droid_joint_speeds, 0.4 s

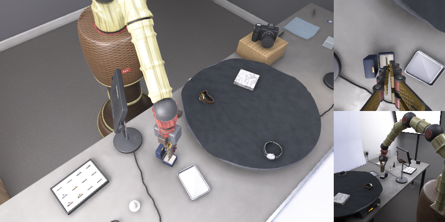R joints -2 51 11 74 4 40 49, 762 39 94, 6 4 -100, 76 64 8, 2. Torso joints 284. Camera 1194 -142 1012, -55 21 -81, 37 93 0

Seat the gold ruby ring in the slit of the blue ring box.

[0.01, 0.10, 0.04, -0.05, 0.01, -0.10, -0.02, 1.00, 0.000]
